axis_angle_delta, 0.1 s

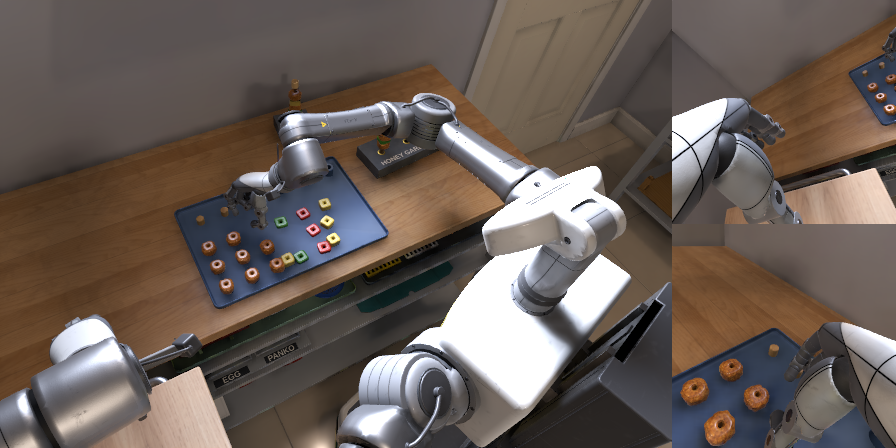R 617 136 66, -7 33 -94, 98 18 -1, 22, tips 15 24 123, 17 77 124, 7 47 80, -11 44 71. L 360 506 323, 0 0 -100, -100 0 0, 104, tips 9 10 133, 25 -112 135, 6 -113 135, -11 -113 131. Camera 33 485 967, 39 -45 -80, -69 -72 6

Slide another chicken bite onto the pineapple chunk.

right position: 0.6 1.6 -0.9; rotation: 0.72 -0.69 0.12 0.6; gripper: 2.3; thumb: 0.0 0.0 0.0; index: 0.0 0.0 0.0; middle: 0.0 0.0 0.0; ring: 0.0 0.0 0.0
left position: 0.0 0.0 0.0; rotation: 0.06 -0.99 -0.13 0.1
